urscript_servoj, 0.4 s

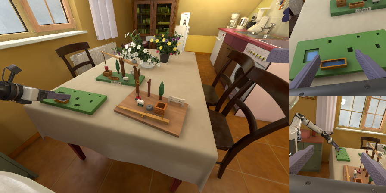R joints 49 35 2 113 -58 83 -21, 374 -113 356, -1 100 -7, 100 1 -1, 128. L joints 39 123 -70 105 -31 13 -45, 402 636 74, 77 9 -64, 12 -99 0, 95. Torso joints 194. Base. Camera 150 35 417, 73 32 -60, 40 -92 0
servoj([0.8466, 0.6052, 0.0331, 1.9672, -1.0056, 1.4454, -0.3688]) # right
rq_move(0) # right
servoj([0.6882, 2.1432, -1.2233, 1.8388, -0.5434, 0.2353, -0.7868]) # left
rq_move(67) # left
set_torso([0.194])
set_base([0.000, 0.000, 0.0000])

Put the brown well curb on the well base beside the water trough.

servoj([0.4087, 2.3172, -0.9742, 2.1175, -0.5086, 0.0375, -0.6043]) # left
rq_move(104) # left
